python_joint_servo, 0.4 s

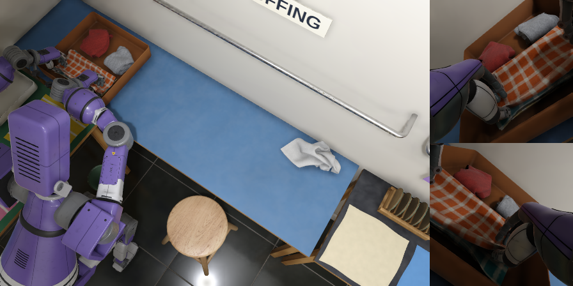R joints 129 -19 -87 67 44 -89 84, 571 238 821, 14 0 -99, 99 2 14, 17, tips 15 32 123, 22 63 125, 4 63 125, -13 66 122. L joints 113 81 -67 97 83 -58 9, 575 418 822, 5 -1 -100, -99 13 -5, 17, tips 15 -31 124, 21 -64 126, 5 -63 125, -13 -65 122. Torso joints 217. Base. Camera 156 -570 2126, 31 16 -93, 49 -87 1
right.servo_j([2.244, -0.332, -1.513, 1.169, 0.760, -1.548, 1.469])
right.gripper.move(0.017)
right.move_thumb(0.015, 0.032, 0.123)
right.move_index(0.022, 0.063, 0.125)
right.move_middle(0.004, 0.063, 0.125)
right.move_ring(-0.013, 0.066, 0.122)
left.servo_j([1.977, 1.413, -1.176, 1.694, 1.441, -1.013, 0.160])
left.gripper.move(0.017)
left.move_thumb(0.015, -0.031, 0.124)
left.move_index(0.021, -0.064, 0.126)
left.move_middle(0.005, -0.063, 0.125)
left.move_ring(-0.013, -0.065, 0.122)
torso.move(0.217)
base.move(0.000, 0.000, 0.000)

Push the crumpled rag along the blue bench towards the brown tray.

right.servo_j([2.243, -0.342, -1.472, 1.121, 0.816, -1.553, 1.414])
right.gripper.move(0.030)
right.move_thumb(0.015, 0.024, 0.124)
right.move_index(0.021, 0.070, 0.125)
right.move_middle(0.004, 0.070, 0.125)
right.move_ring(-0.012, 0.070, 0.122)
left.servo_j([1.987, 1.390, -1.172, 1.675, 1.430, -1.047, 0.170])
left.gripper.move(0.031)
left.move_thumb(0.015, -0.024, 0.124)
left.move_index(0.021, -0.070, 0.125)
left.move_middle(0.004, -0.069, 0.125)
left.move_ring(-0.013, -0.070, 0.122)
